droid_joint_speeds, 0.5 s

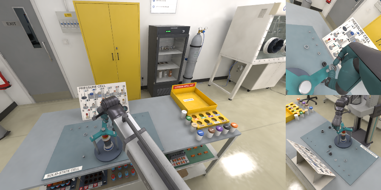R joints -42 106 78 3 -67 -5, 522 453 220, 4 2 -100, 69 72 4, 0, tips 18 32 104, 19 61 104, 7 33 75, -8 29 68, -17 31 60. Torso joints 609. Base. Camera 42 177 757, 82 4 -57, 5 -100 0

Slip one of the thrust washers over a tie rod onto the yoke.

[0.00, -0.04, -0.005, 0.00, 0.04, 0.00, 0.99, 0.000, 0.000, 0.000, 0.000, 0.000, 0.000, 0.000, 0.000, 0.000, 0.000, 0.000, 0.000, 0.000, 0.000, 0.000, 0.000, 0.000, 0.000, 0.000]
